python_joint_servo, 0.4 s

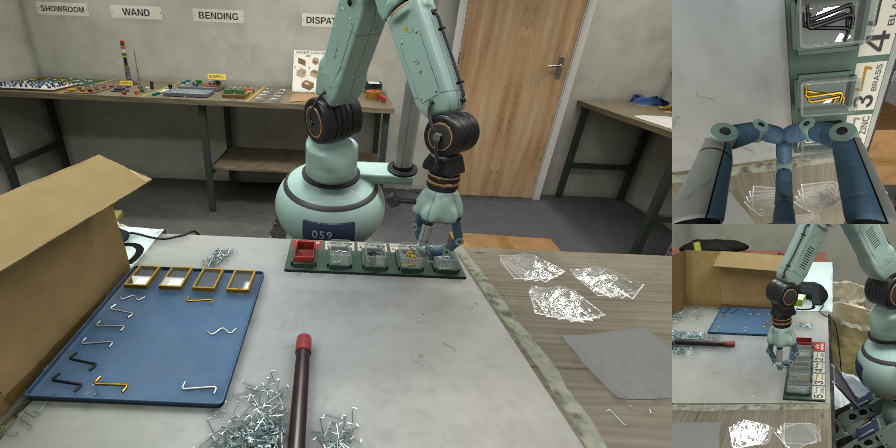R joints -33 15 123 -12 34 -102, 306 213 66, 0 -1 -100, -82 57 -1, 2, tips 0 -8 133, 7 3 133, -9 5 132. Torso joints 168. Base. Camera 1017 14 488, -89 1 -45, -1 100 4
arm.servo_j([-0.585, 0.263, 2.150, -0.213, 0.585, -1.776])
arm.gripper.move(0.002)
arm.move_thumb(0.000, -0.008, 0.133)
arm.move_index(0.007, 0.003, 0.133)
arm.move_middle(-0.009, 0.005, 0.132)
torso.move(0.168)
base.move(0.000, 0.000, 0.000)

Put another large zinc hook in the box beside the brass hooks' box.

arm.servo_j([-0.768, 0.293, 2.226, -0.279, 0.510, -1.717])
arm.gripper.move(0.000)
arm.move_thumb(0.000, -0.003, 0.129)
arm.move_index(0.001, 0.000, 0.128)
arm.move_middle(-0.002, 0.001, 0.127)
